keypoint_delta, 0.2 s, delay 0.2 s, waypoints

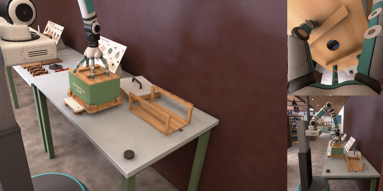R -260 507 1263, 0 100 0, 65 0 -76, 147, tips 0 -82 146, 108 -35 133, 48 66 147, -48 66 147, -107 -35 134. Base. Camera 718, 3 46 89, 100 -6 0

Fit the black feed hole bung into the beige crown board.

R501495500497499504502500497t500499500i503499497m500499500r500499500l495498496 B500501500
